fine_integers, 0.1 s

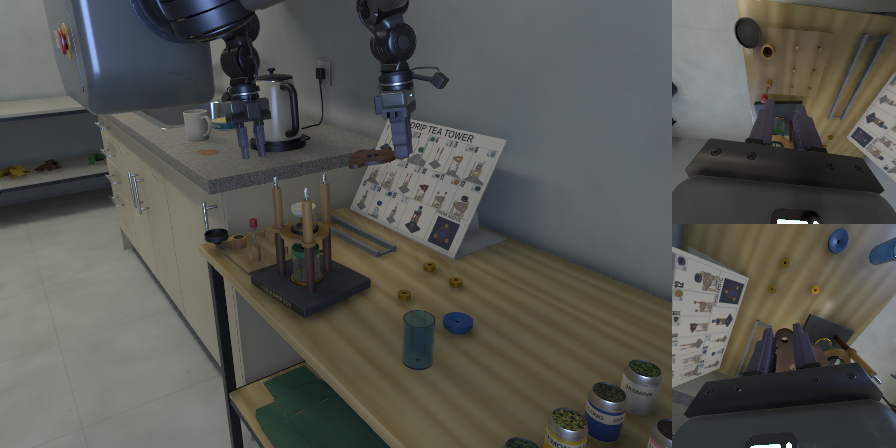R 486 -79 1046, 8 -10 -99, -78 -62 0, 26. L 294 236 1006, -1 -17 -98, 100 -9 0, 28. Base. Camera -192 -880 1312, 50 78 -38, 84 -55 -2
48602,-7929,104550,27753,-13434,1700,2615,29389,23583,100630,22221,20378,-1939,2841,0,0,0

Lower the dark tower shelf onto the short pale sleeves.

46816,-6938,104953,28836,-11254,1466,1828,29385,23589,100640,22222,20379,-1936,2841,8,-3,-1
